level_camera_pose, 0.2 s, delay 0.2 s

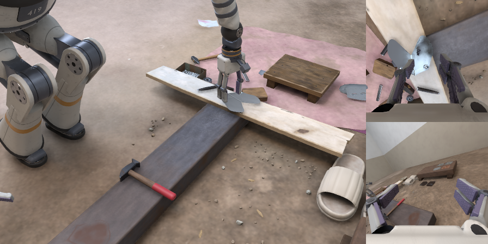R -335 613 446, 100 7 -5, -7 35 -93, 120. L 168 765 1139, 6 100 -3, -84 3 -55, 59. Camera 908, 0 62 79, 100 0 0
R416653362600507495493535407120 L542691535506600497416503445059

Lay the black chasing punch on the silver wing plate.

L535689544512599496449503414052
